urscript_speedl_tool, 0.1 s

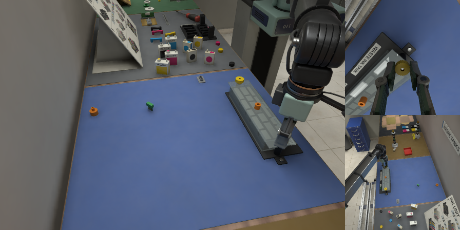R 249 416 384, 0 100 0, -55 0 -84, 25. Base. Camera 480, -2 66 75, 100 2 0

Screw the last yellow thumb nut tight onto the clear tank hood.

speedl(in_tool([0.000, 0.000, 0.000, 0.00, 0.00, 2.04]), a=5)
rq_move(207)
set_base([0.000, 0.000, 0.00])
